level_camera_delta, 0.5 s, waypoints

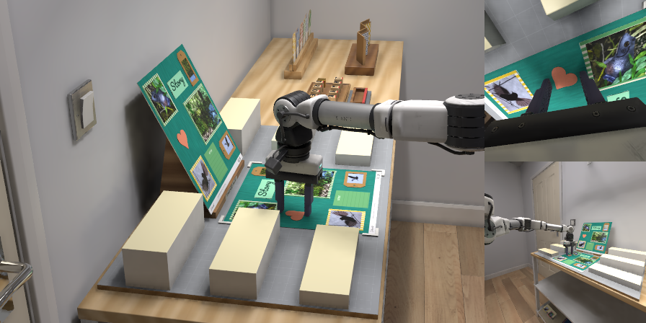R 90 717 1355, 0 100 0, -94 0 35, 49. Base. Camera 746, -1 41 91, 100 3 0

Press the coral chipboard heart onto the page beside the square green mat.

R499508501500501500500
